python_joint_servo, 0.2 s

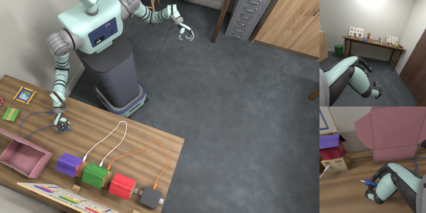R joints -16 8 36 131 29 -72 103, 332 -512 42, 76 7 -64, 2 -100 -9, 2, tips 15 27 91, 16 44 92, 5 38 52. L joints -2 31 36 138 74 -86 95, 419 377 201, 60 -60 -53, -71 -71 0, 17, tips 14 -19 90, 14 -60 92, 5 -37 63. Torso joints 223. Base. Camera 948 -325 1210, -28 26 -92, 67 74 0
right.servo_j([-0.273, 0.146, 0.627, 2.289, 0.508, -1.254, 1.796])
right.gripper.move(0.002)
right.move_thumb(0.015, 0.027, 0.091)
right.move_index(0.016, 0.044, 0.092)
right.move_middle(0.005, 0.038, 0.052)
left.servo_j([-0.028, 0.544, 0.631, 2.415, 1.295, -1.503, 1.659])
left.gripper.move(0.017)
left.move_thumb(0.014, -0.019, 0.090)
left.move_index(0.014, -0.060, 0.092)
left.move_middle(0.005, -0.037, 0.063)
torso.move(0.223)
base.move(0.000, 0.000, 0.000)

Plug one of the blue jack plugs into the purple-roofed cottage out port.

right.servo_j([-0.171, 0.120, 0.543, 2.287, 0.294, -1.417, 2.021])
right.gripper.move(0.000)
right.move_thumb(0.018, 0.047, 0.078)
right.move_index(0.022, 0.023, 0.073)
right.move_middle(0.005, 0.038, 0.053)
left.servo_j([-0.028, 0.543, 0.631, 2.415, 1.294, -1.502, 1.658])
left.move_thumb(0.014, -0.018, 0.091)
left.move_index(0.014, -0.060, 0.091)
left.move_middle(0.005, -0.037, 0.064)
base.move(0.000, 0.000, 0.001)
